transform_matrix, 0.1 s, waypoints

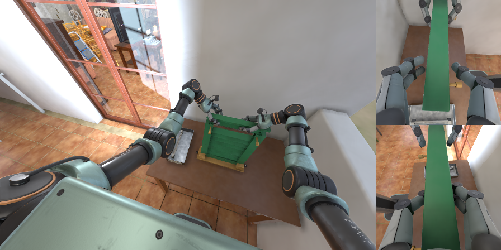R 645 -136 435, 1 77 -64, 100 -1 0, 14, tips 0 -15 145, 12 16 146, -12 16 146. L 647 -1 457, -1 -71 -71, -100 1 0, 53, tips 0 35 146, 12 -35 147, -12 -35 147. Base. Head 17 50. Camera 130 21 980, 61 19 -77, 29 -96 0
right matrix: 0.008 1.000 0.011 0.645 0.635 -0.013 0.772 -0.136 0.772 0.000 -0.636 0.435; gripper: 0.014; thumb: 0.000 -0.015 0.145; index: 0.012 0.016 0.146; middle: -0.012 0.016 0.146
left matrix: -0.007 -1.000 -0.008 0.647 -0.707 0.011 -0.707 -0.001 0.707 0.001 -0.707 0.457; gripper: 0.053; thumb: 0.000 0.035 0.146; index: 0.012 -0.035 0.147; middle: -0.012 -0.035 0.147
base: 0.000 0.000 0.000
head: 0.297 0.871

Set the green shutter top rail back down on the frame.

right matrix: 0.008 1.000 0.007 0.645 0.636 -0.010 0.771 -0.136 0.771 -0.002 -0.636 0.436; gripper: 0.000; thumb: 0.000 0.005 0.135; index: 0.012 -0.001 0.139; middle: -0.012 0.001 0.140
left matrix: 0.000 -1.000 0.000 0.646 -0.710 0.000 -0.704 -0.018 0.704 0.000 -0.710 0.437; thumb: 0.000 0.036 0.146
head: 0.282 0.873
